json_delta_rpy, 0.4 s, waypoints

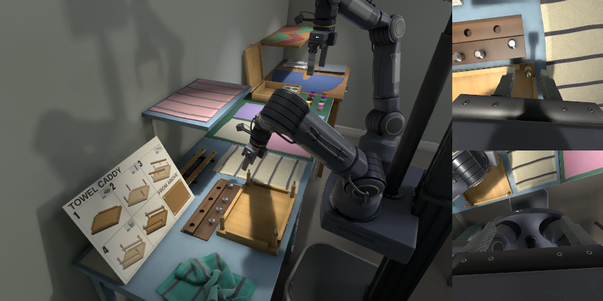R 309 -6 517, 0 0 -100, 0 -100 0, 110. L 472 148 133, 30 -1 -95, -3 -100 0, 42. Base. Camera 30 962 794, 47 -70 -54, -83 -56 0

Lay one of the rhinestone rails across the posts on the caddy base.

{"right": {"position": {"x": 0.1, "y": 0.0, "z": -0.1}}, "left": {"position": {"x": 1.3, "y": 5.0, "z": 9.7}, "rotation": {"roll": 0.1, "pitch": 6.7, "yaw": -17.0}}}
